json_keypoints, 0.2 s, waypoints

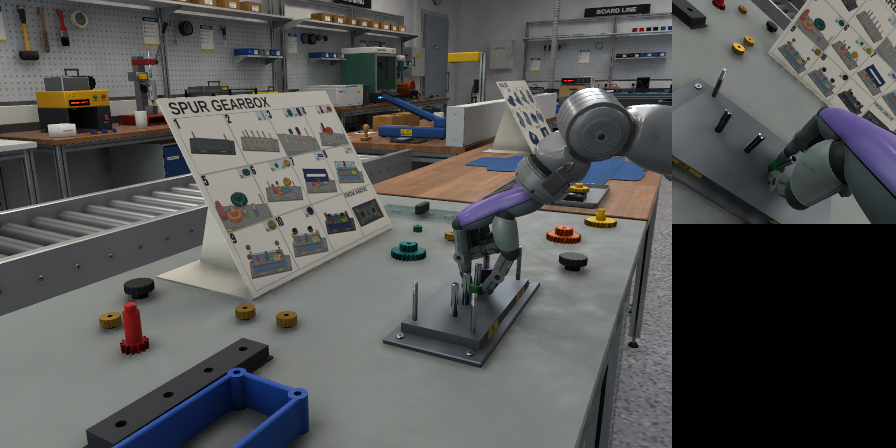R 496 410 883, 0 2 -100, 94 34 1, 0, tips 16 37 122, 16 63 122, 7 32 70, -8 29 65, -17 31 57. Base. Camera 78 961 1137, 77 -59 -25, -61 -79 -2
{"arm": {"points": [496.0, 407.5, 1003.2, 486.5, 406.7, 883.2, 505.3, 413.4, 883.3], "thumb": [15.5, 37.1, 121.5], "index": [15.6, 63.5, 122.2], "middle": [6.8, 32.0, 70.5], "ring": [-7.7, 28.6, 64.7], "little": [-16.6, 30.7, 56.5]}, "base": [0.0, 0.0, 0.000]}

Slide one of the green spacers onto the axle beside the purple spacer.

{"arm": {"points": [495.3, 408.4, 1003.3, 485.7, 407.3, 883.3, 504.6, 414.3, 883.4], "thumb": [15.5, 42.1, 119.5], "index": [16.6, 57.5, 121.2], "middle": [6.7, 31.7, 70.8], "ring": [-8.0, 28.9, 63.6], "little": [-16.7, 30.8, 57.6]}, "base": [0.1, -0.2, 0.000]}
